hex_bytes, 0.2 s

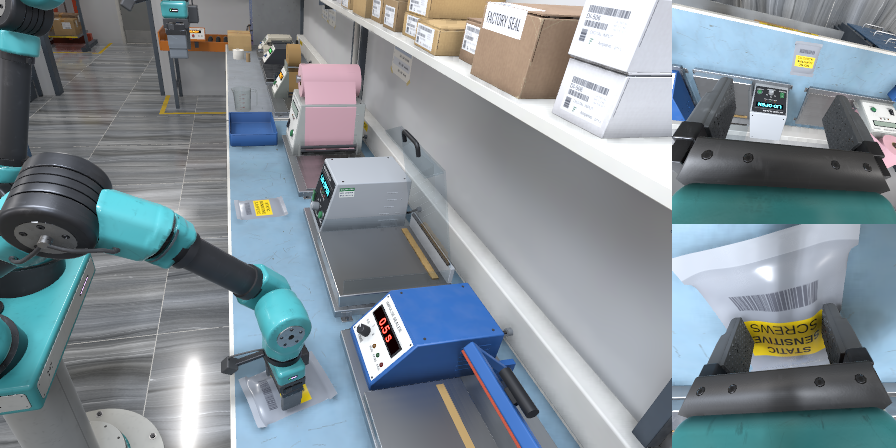R -62 739 549, -2 100 5, -47 -5 88, 73. L -356 216 1080, 0 100 0, -22 0 98, 94. Camera 1605, 3 54 84, 100 -6 0

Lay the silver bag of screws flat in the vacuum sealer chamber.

7FC8048067FD8048003E48008018008008007FF000
